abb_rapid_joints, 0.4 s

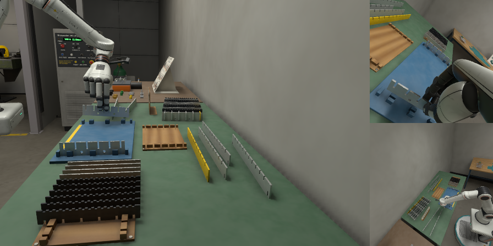R joints -7 21 108 -66 88 101, 544 -87 91, -7 -7 -100, -19 -98 8, 0, tips 21 56 176, 33 75 178, 8 76 178, -15 61 79, -31 60 72. Torso joints 524. Base. Camera 476 -1306 344, 33 91 -26, 94 -34 2
MoveAbsJ [-7.2,21.3,107.7,-65.5,87.8,101.0], vmax, fine, tool0;
g_MoveTo 0.0;
Set_thumb [20.9,55.7,176.1];
Set_index [33.2,75.3,178.5];
Set_middle [8.5,76.2,177.7];
Set_ring [-14.7,60.7,79.1];
Set_little [-31.4,59.8,71.8];
Set_torso [523.8];
Set_base [0.0,0.0,0.0];

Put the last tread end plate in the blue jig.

MoveAbsJ [-7.5,21.8,107.5,-64.7,87.5,101.1], vmax, fine, tool0;
Set_thumb [20.9,70.7,171.1];
Set_index [31.3,66.8,175.4];
Set_middle [8.5,69.2,173.7];
Set_ring [-14.2,60.5,79.4];
Set_little [-30.7,59.7,71.8];
Set_base [-0.1,-0.1,0.0];
